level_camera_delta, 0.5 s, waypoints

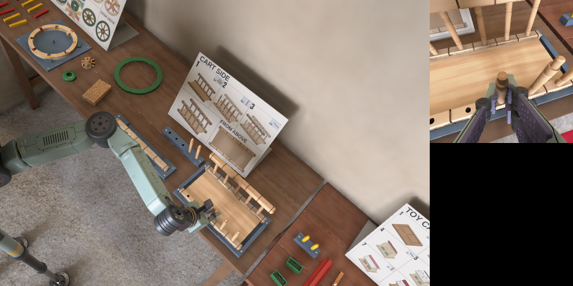R 189 1148 404, 61 70 35, 50 -1 -86, 10. Base. Camera 1213, 15 85 51, 99 -17 0

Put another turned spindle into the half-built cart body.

R500500500500500500513 B500500500
